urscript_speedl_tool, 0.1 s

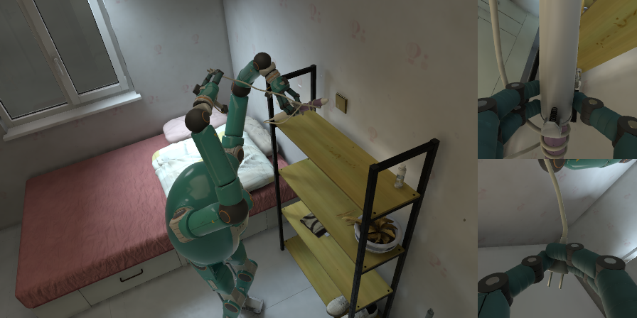R -145 507 1081, 19 -11 97, -68 70 22, 2, tips 0 -12 145, 12 -3 141, -12 17 147. L 136 754 1208, 51 73 -46, 57 12 81, 27, tips 0 22 145, 12 -22 146, -12 -22 147. Camera 2219, -8 63 77, 99 13 0

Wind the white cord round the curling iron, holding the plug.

speedl(in_tool([0.024, -0.012, 0.106, -0.10, 0.33, 0.23]), a=5) # right
rq_move(255) # right
set_thumb([0.000, -0.025, 0.015]) # right
set_index([0.000, 0.020, 0.010]) # right
set_middle([0.000, 0.020, 0.015]) # right
speedl(in_tool([0.133, -0.063, 0.109, -0.35, 0.41, 0.95]), a=5) # left
rq_move(230) # left
set_thumb([0.000, 0.000, 0.000]) # left
set_index([0.000, 0.000, 0.000]) # left
set_middle([0.000, 0.000, 0.000]) # left
